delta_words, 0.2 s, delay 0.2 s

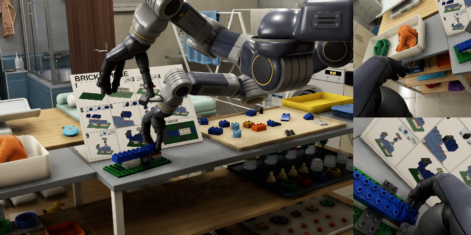R -84 429 1333, 0 100 0, -62 0 78, 26, tips 15 26 124, 24 67 125, 6 67 125, -10 43 56, -22 42 51. L -112 195 1018, 0 100 0, 82 0 -57, 96, tips 15 12 123, 21 -106 124, 4 -106 125, -13 -107 122, -28 -104 102. Base. Camera 487, -1 25 97, 100 3 0

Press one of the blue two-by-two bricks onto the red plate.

R left 1 up 2 near 1 tipaway 0 close 15t502525492i498488497m499487495r500500500l501499500 L right 0 B500500500
